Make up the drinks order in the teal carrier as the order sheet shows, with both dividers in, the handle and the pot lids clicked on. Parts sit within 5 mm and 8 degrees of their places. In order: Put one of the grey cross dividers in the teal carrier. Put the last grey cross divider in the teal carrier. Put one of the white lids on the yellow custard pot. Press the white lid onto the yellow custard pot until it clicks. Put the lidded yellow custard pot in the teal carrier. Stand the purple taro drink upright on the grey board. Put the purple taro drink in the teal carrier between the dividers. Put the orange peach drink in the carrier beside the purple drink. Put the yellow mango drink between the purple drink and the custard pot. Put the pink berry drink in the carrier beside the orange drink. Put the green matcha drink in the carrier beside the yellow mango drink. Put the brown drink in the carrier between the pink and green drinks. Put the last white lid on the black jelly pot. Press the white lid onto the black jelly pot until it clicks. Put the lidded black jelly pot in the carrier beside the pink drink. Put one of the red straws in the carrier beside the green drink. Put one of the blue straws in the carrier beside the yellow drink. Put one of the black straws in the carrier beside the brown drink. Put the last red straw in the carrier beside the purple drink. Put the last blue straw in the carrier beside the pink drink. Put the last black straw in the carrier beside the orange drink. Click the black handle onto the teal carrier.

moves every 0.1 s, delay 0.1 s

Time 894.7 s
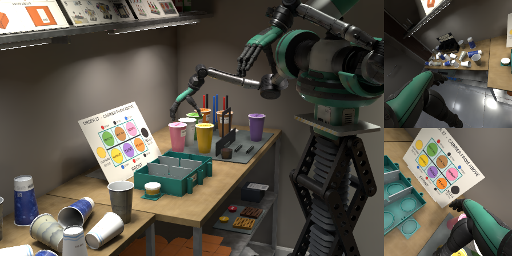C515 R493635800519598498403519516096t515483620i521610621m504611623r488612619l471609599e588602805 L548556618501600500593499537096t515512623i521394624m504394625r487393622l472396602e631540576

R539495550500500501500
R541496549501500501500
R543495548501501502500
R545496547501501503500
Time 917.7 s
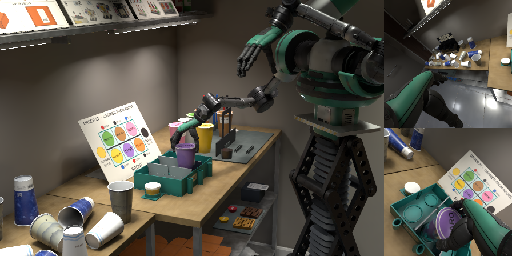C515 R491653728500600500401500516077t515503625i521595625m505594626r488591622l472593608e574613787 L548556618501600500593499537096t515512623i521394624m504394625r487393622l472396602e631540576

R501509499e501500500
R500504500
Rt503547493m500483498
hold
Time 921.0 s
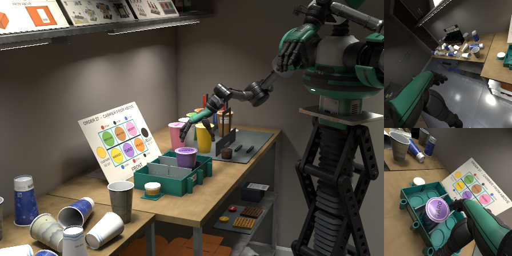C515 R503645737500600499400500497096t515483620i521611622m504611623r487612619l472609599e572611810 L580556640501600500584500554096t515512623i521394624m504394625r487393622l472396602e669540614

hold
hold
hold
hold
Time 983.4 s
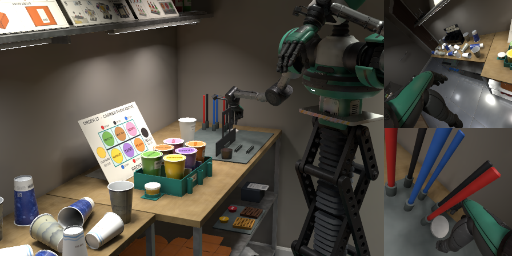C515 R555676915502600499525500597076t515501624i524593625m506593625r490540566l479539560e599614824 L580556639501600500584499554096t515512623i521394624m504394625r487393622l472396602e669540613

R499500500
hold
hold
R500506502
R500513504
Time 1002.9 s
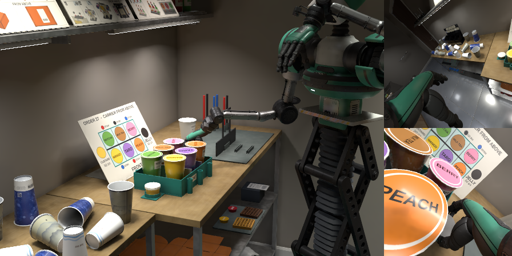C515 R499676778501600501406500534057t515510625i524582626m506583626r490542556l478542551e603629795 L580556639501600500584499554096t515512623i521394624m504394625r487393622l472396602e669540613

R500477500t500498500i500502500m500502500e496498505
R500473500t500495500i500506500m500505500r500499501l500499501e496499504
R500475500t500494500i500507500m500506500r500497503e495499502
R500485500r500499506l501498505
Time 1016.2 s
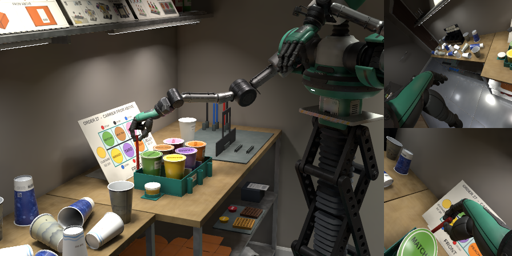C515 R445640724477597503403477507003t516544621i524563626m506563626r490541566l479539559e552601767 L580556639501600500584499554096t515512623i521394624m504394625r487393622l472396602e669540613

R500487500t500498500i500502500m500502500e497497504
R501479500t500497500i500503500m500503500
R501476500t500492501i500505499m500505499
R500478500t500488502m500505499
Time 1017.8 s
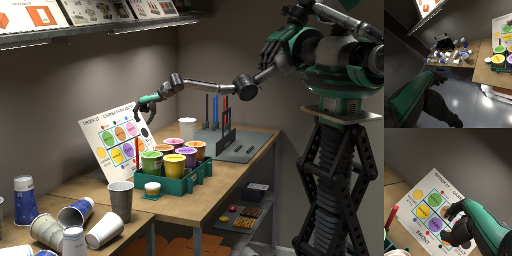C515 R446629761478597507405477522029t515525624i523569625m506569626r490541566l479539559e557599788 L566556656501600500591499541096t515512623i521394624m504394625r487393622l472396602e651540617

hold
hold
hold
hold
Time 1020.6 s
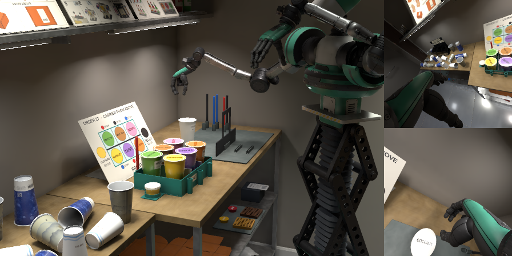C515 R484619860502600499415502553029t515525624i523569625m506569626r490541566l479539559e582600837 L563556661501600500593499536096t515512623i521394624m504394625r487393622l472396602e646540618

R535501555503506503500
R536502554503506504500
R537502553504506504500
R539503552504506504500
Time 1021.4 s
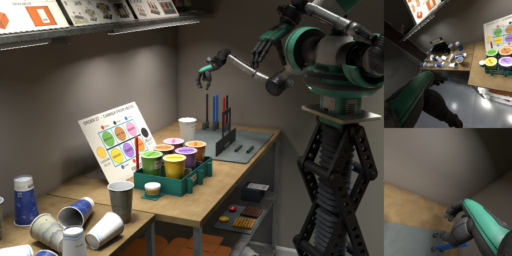C515 R515621905492599507425490565029t515525624i523569625m506569626r490541566l479539559e603605844 L563556661501600500593499536096t515512623i521394624m504394625r487393622l472396602e646540618

R526511531501504500500
R518513521
R509515511
R504517503500501500500
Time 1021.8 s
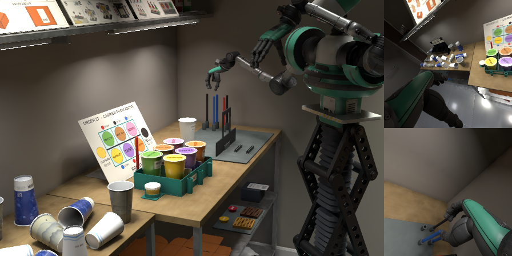C515 R527626920491599508428488569029t515525624i523569625m506569626r490541566l479539559e607606845 L563556661501600500593499536096t515512623i521394624m504394625r487393622l472396602e646540618

R501511500
R500505500
hold
hold
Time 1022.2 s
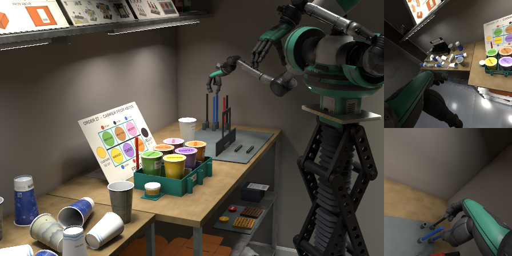C515 R528630920491599508429488570029t515525624i523569625m506569626r490541566l479539559e608607844 L563556661501600500593499536096t515512623i521394624m504394625r487393622l472396602e646540618

hold
R500506500t500505500i500496500m500494500
R501512500
R501518500501501500500t500505500i500496500m500494500
R501520500t500504500i500496500m500496500
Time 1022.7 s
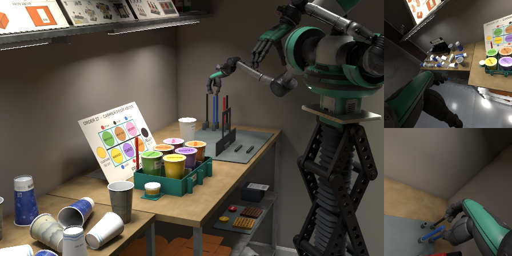C515 R528633920491599508429488570021t515529624i523566625m506564626r490541566l479539559e608608843 L563556661501600500593499536096t515512623i521394624m504394625r487393622l472396602e646540618

R501518500t500504500i500496500
R500513500500500500500t500500499i501500500
R500508500t500505499i500498500m500497499r500500499l500500499
Rt500501500i500498500m500500499r500499500l500499500
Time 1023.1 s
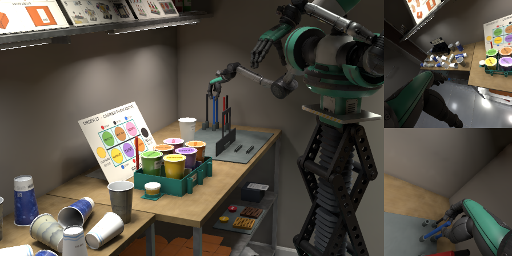C515 R528640920491599509430488570014t515532624i524563625m506560626r490541566l479539559e608609842 L563556661501600500593499536096t515512623i521394624m504394625r487393622l472396602e646540618

Rt500501500i500499500m500499499l500499500
Rt500504499i500497499m500498499r500500498l500500498
Rt499501501r500500497l501501497
Rt501508497
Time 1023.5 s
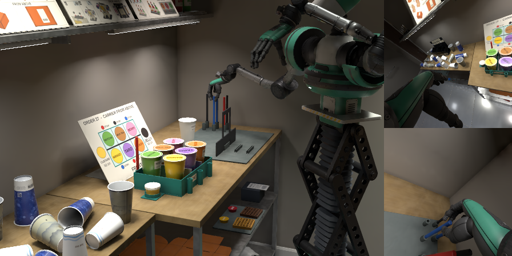C515 R528641920491599509430488570010t515535624i524561625m506559624r490540565l479539559e608609842 L563556661501600500593499536096t515512623i521394624m504394625r487393622l472396602e646540618

Rt501508498
hold
Rt499504499m500497499
hold
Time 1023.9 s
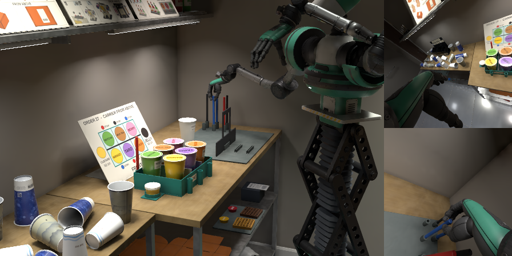C515 R528641920491599509430488570005t516539623i524559624m506559625r490540563l479539556e608609842 L563556661501600500593499536096t515512623i521394624m504394625r487393622l472396602e646540618

Rt498503499
hold
hold
hold
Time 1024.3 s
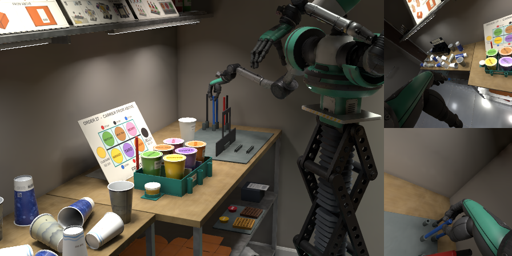C515 R528641920491599509430488570005t515539623i524559624m506559625r490540563l479539556e608609842 L563556661501600500593499536096t515512623i521394624m504394625r487393622l472396602e646540618

R500489500
R500478500
R500468500
R499464498
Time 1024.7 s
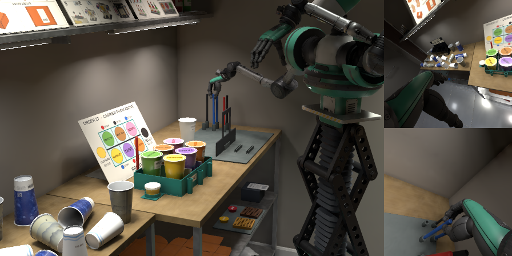C515 R528636921491599509430488570005t515539623i524559624m506560625r490540563l479539556e608608843 L563556661501600500593499536096t515512623i521394624m504394625r487393622l472396602e646540618

R492459488500499500500
R485457477500497500500
R477461465500496500500
R471469456500495500500
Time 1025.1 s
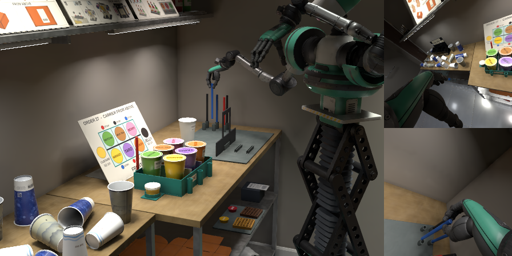C515 R524618914491599509428487568005t515539623i524559624m506560625r490540563l479539556e605605845 L563556662501600500593499536096t515512623i521394624m504394625r487393622l472396602e646540618

R469476449501495501500e492499499
R469480447501495501500
R470484445501494502500
R471486445501494502500
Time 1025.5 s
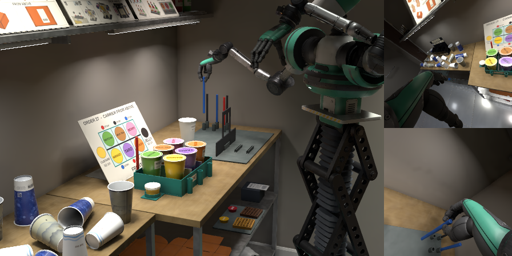C515 R511608893489599510424485563005t515539623i524559624m506560625r490540563l479539556e602605844 L563556661501600500593499536096t515512623i521394624m504394625r487393622l472396602e645540618

R473489443501494502500
R474490442501495503500
R476491441501495503500
R478492440501495502500
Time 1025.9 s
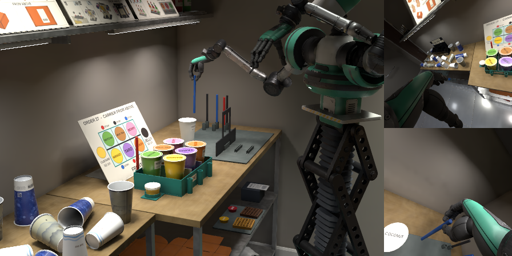C515 R500604873485598512420481557005t515539623i524559624m506560625r490540563l479539556e598605842 L563556661501600500593499536096t515512623i521394624m504394625r487393622l472396602e645540618

R480493440501495502500e486497496
R482494440501495503500e485497495
R484495439500495503500e484498492
R486495438500495502500
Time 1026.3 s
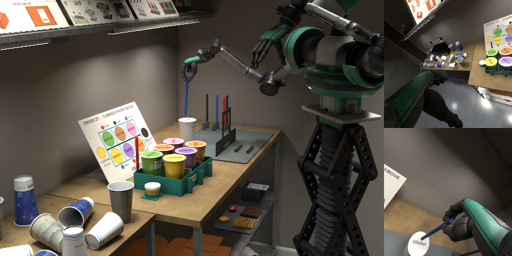C515 R490600844480597513417476550005t515539623i524559624m506560625r490540563l479539556e590604839 L563556661501600500593499536096t515512623i521394624m504394625r487393622l472396602e645540618

R488496438500496502500
R490497438500496502500
R492497437500496501500
R495497437500496500500
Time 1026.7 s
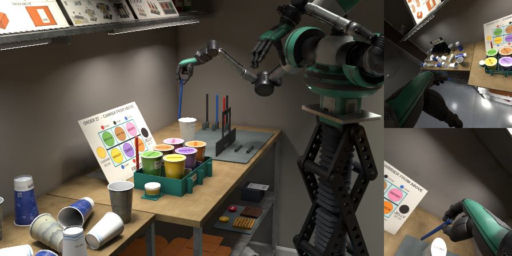C515 R486599821477597513415474546005t515539623i524559624m506560625r490540563l479539556e584604834 L563556661501600500593499536096t515512623i521394624m504394625r487393622l472396602e646540618

R497498436500496500500
R499498436499496500500
R501498437499497499500
R503499437499497499500
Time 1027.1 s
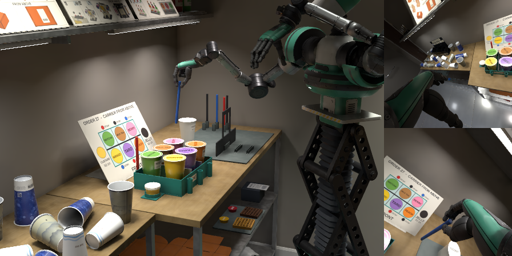C515 R484598791476597511412474541005t515539623i524559624m506560625r490540563l479539556e571604819 L563556661501600500593499536096t515512623i521394624m504394625r487393622l472396602e645540618

R505500437499497499500
R507501437499497498500e484498463
R509501437499497498500e486496462
R511502438499497498500
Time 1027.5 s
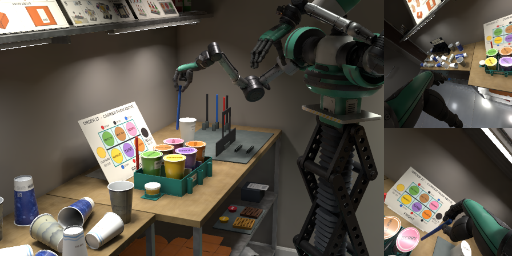C515 R486598767478597510411476538005t515539623i524559624m506560625r490540563l479539556e566604807 L563556661501600500593499536096t515512623i521394624m504394625r487393622l472396602e645540618

R513502438498498498500
R515504438498498498500
R517506439499498499500
R518508440500498499500
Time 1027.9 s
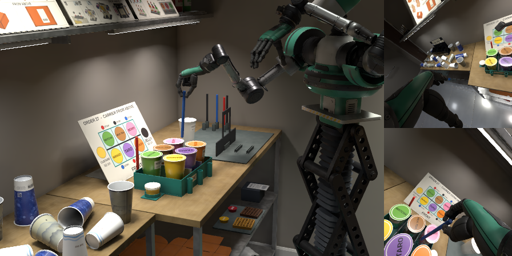C515 R491599741480598507409479535005t515539623i524559624m506560625r490540563l479539556e563603789 L563556661501600500593499536096t515512623i521394624m504394625r487393622l472396602e645540618

R520511441e503495461
R521514442499499499500e506495463
R521519447
R520523453499499500500
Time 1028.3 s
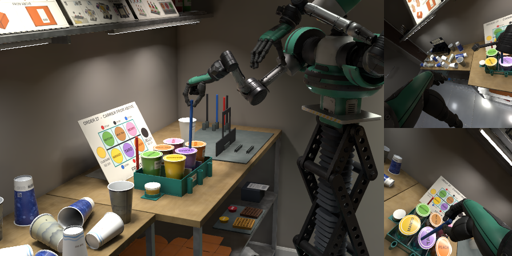C515 R501604713482598507408480534005t515539623i524559624m506560625r490540563l479539556e566601769 L563556661501600500593499536096t515512623i521394624m504394625r487393622l472396602e645540618

R516528464e510502481
R511531475e504501492
R505529488e502503500
R502524496
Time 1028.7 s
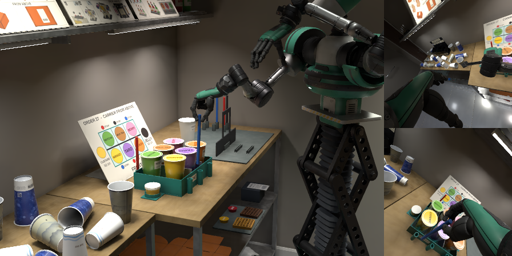C515 R506614700481598507408480533005t515539623i524559624m506560625r490540563l479539556e568601764 L563556661501600500593499536096t515512623i521394624m504394625r487393622l472396602e645540618

R500515500
R500507501
hold
hold
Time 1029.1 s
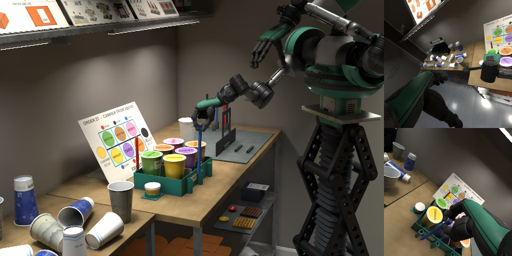C515 R507622699481598506408480533005t515539623i524559624m506560625r490540563l479539556e569603765 L563556661501600500593499536096t515512623i521394624m504394625r487393622l472396602e645540618

hold
R500500500
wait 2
R492500500
R484501499
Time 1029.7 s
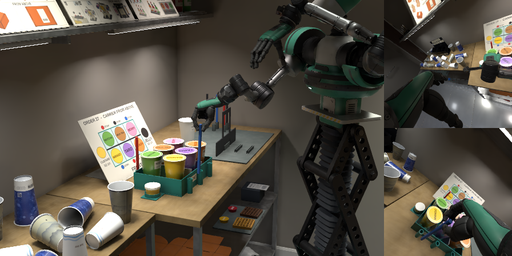C515 R507622699481598506408480533005t515539623i524559624m506560625r490540563l479539556e569603764 L563556661501600500593499536096t515512623i521394624m504394625r487393622l472396602e645540618

R480503499
R482506499
R489507499
R496509500
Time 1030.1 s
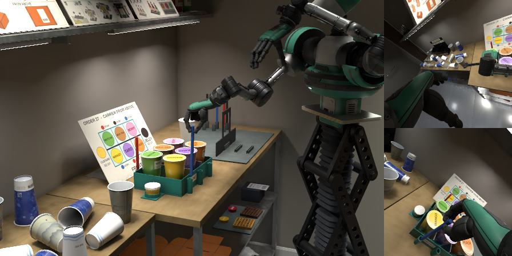C515 R499624698482598506408480533005t515539623i524559624m506560625r490540563l479539556e568600763 L563556661501600500593499536096t515512623i521394624m504394625r487393622l472396602e645540618

R500512500
R500516501500500499500e498500504
R497521500500500498500e496497505
R494525501499500498500e498498502
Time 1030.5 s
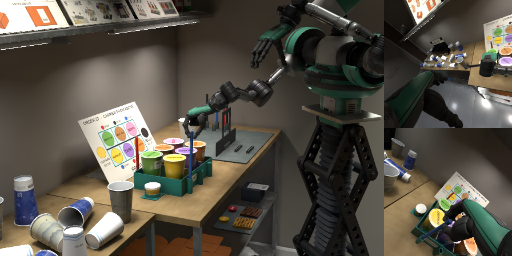C515 R498631698483598506407482533005t515539623i524559624m506560625r490540563l479539556e568600763 L563556661501600500593499536096t515512623i521394624m504394625r487393622l472396602e645540618

R495526502499500497500e501501500
R496520501
R498511501500500499500
hold
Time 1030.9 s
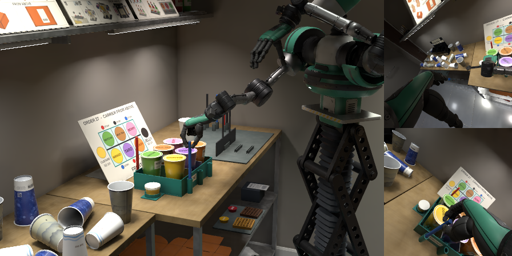C515 R496639699486599506407485533005t515539623i524559624m506560625r490540563l479539556e568600763 L563556661501600500593499536096t515512623i521394624m504394625r487393622l472396602e646540618

R500500500
R500500500
Rt499502499m500497499
R500498500t500501500m500499500
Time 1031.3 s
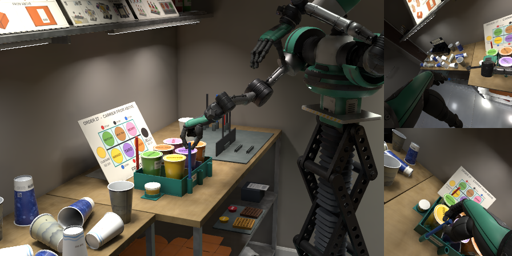C515 R496639699486599506407485533006t515539623i524559624m506560625r490540563l479539556e568600763 L563556661501600500593499536096t515512623i521394624m504394625r487393622l472396602e646540618

R500497500t500499500i500501500m500501500
R500496500t500499500i500502500m500501500
R500495500t500498500i500503500m500502500
R500487501t500498500i500503500m500503500
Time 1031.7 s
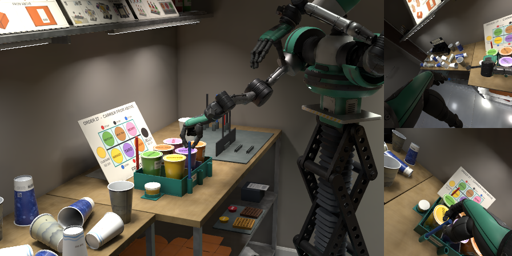C515 R496638698486599506407485533009t515537623i524561624m506561625r490540563l479539556e568600763 L563556661501600500593499536096t515512623i521394624m504394625r487393622l472396602e646540618

R500477502t500493500i500506500m500506500l500500501
R498466511500501499500t500490501i500507501m500506500r500500502l500500502
R495460524500502499500t500491501i500505501
R490468544500503499500m500502500l500500502
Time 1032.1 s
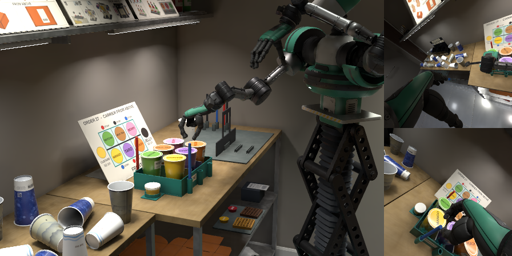C515 R495625703486599506407485534025t515528624i524568625m506568625r490540565l479539558e565599767 L563556661501600500593499536096t515512623i521394624m504394625r487393622l472396602e646540618

R487482561500505498500m500501500r500501501
R487492570499506497500t500499500e494509550
R488494572499506497500t500499500
R489495571499506496500i500501500
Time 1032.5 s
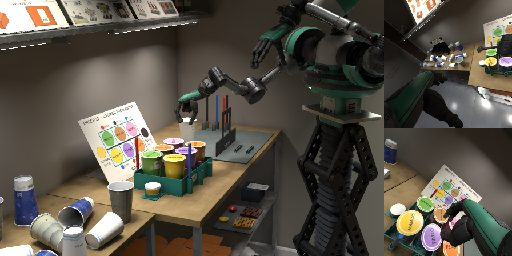C515 R490620730489599505410488542028t515526624i524568625m506569625r490540566l479539559e563602786 L563556661501600500593499536096t515512623i521394624m504394625r487393622l472396602e646540618

R491496570498506495500
R492497570498506495500
R493497571498506495500e507499546
R494498572498506495500
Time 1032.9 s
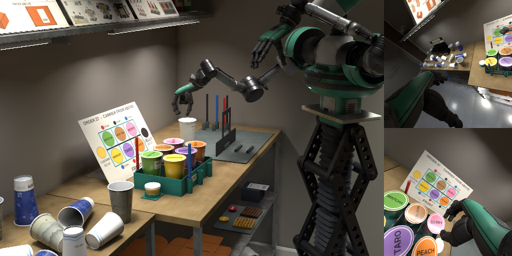C515 R487619760497600502413496549029t515525624i524569625m506569625r490540566l479539559e565603805 L563556661501600500593499536096t515512623i521394624m504394625r487393622l472396602e646540618

R496498572497506496500
R498498571497506496500
R499498571498506496500
R500499571499506497500
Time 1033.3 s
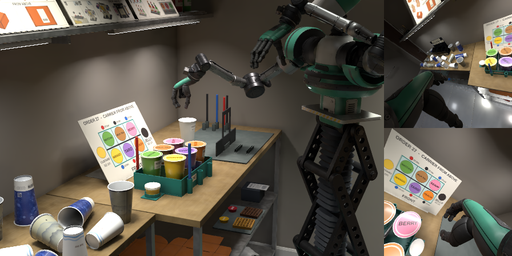C515 R486618790503600498418503557029t515525624i524569625m506569625r490540566l479539559e571602822 L563556661501600500593499536096t515512623i521394624m504394625r487393622l472396602e646540618

R502499570499506498500
R504499570499506498500e519489535
R505499570499506499500
R506500571500506500500
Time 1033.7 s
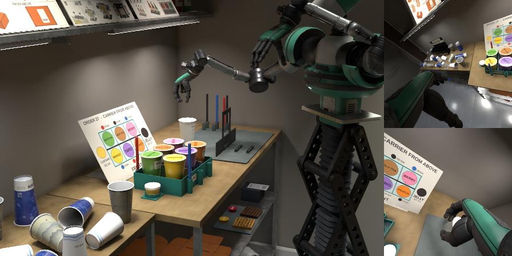C515 R487618816505600496422507563029t515525624i524569625m506569625r490540566l479539559e576599832 L563556661501600500593499536096t515512623i521394624m504394625r487393622l472396602e646540618

R508500570501506501500
R510500570502506501500
R511500569503506502500
R512500569503506502500
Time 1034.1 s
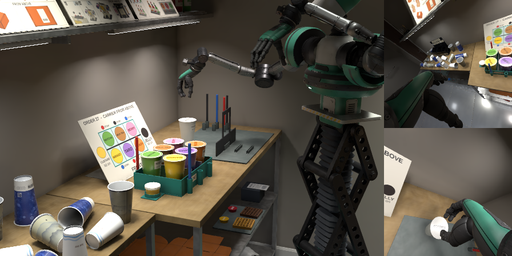C515 R491618845504600496428505569029t515525624i524569625m506569625r490540566l479539559e586596843 L563556661501600500593499536096t515512623i521394624m504394625r487393622l472396602e646540618

R514500568504506503500
R516501568504506503500
R517502568504506503500
R518503568504506503500
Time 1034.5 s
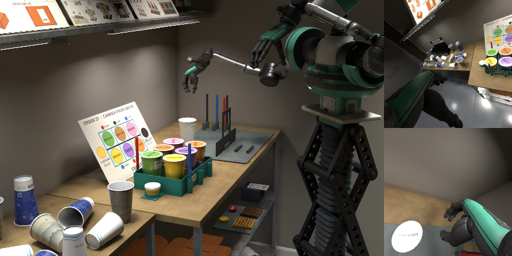C515 R497619878499600501434499576029t515525624i524569625m506569625r490540566l479539559e595595849 L563556661501600500593499536096t515512623i521394624m504394625r487393622l472396602e646540618

R520503567505506503500e513498506
R521504567505507503500e511496506
R522504567504507503500e507494506
R523505566503506502500
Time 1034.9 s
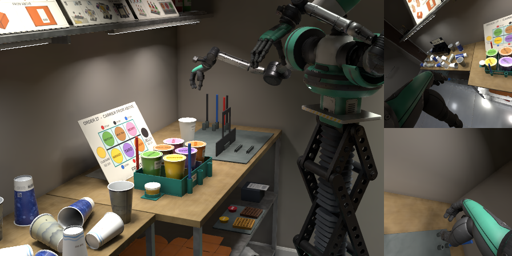C515 R505620903495600506441493580029t515525624i524569625m506569625r490540566l479539559e599594851 L563556661501600500593499536096t515512623i521394624m504394625r487393622l472396602e646540618

R524506564503506502500
R522508557503505501500
R519510548502504501500
R514511535502504500500
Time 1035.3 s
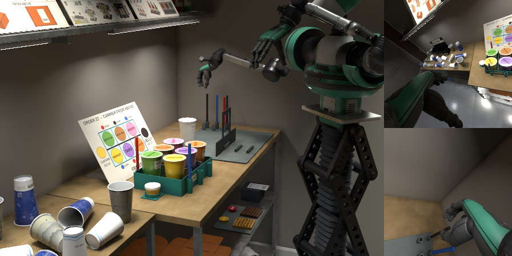C515 R515623931494599509447489584029t515525624i524569625m506569625r490540566l479539559e598588854 L563556661501600500593499536096t515512623i521394624m504394625r487393622l472396602e646540618

R510511523501503500500
R505513512
R502516504
R500512501
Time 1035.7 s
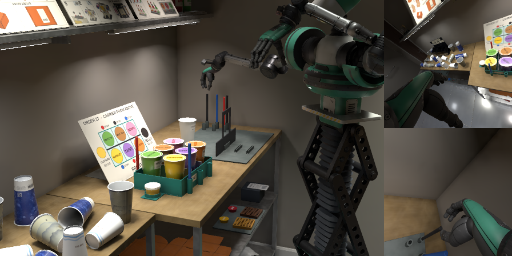C515 R518628937494599509449489586029t515525624i524569625m506569625r490540566l479539559e596586854 L563556661501600500593499536096t515512623i521394624m504394625r487393622l472396602e646540618

R500506500
hold
hold
hold
R501510500t500505500i500495500m500495500
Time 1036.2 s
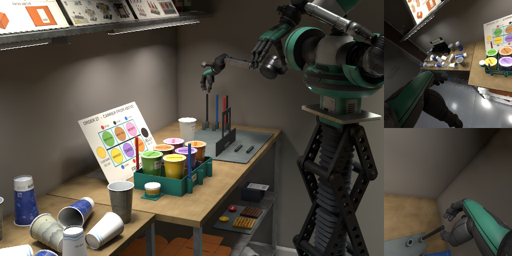C515 R518630937494599510449489586029t515525624i524569625m506569625r490540566l479539559e595586854 L563556661501600500593499536096t515512623i521394624m504394625r487393622l472396602e646540618

R502520501501501500500
R502525501t500505500i500495500m500495500
R500521501t500504500i500495500m500495500
R500513500t500500499i500499500m500499500
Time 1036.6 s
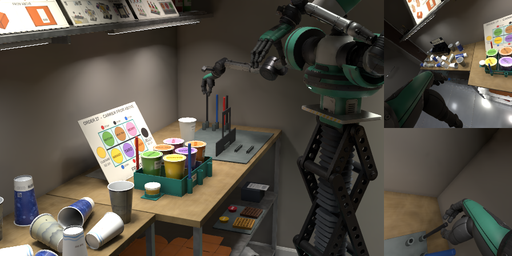C515 R519638937494599511450488586018t515530624i524564625m506563625r490540566l479539559e594588852 L563556661501600500593499536096t515512623i521394624m504394625r487393622l472396602e646540618

R500504500t500505499i500497499m500497499r500500499l500500499
Rt500501500i500498500m500499500r499500500l500499500
Ri500499500m500499500
Rt500504499i499497499m500497499r500500498l500500499
